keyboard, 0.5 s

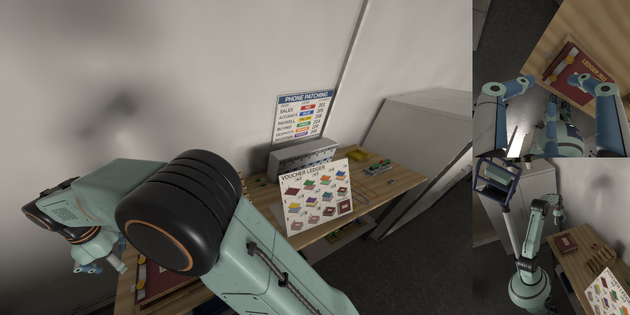R -362 519 209, 0 100 -1, 86 0 52, 60, tips 0 -38 146, 33 19 146, -33 19 147. Base. Camera 738, 0 57 82, 100 0 0

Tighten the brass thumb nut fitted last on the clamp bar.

esc
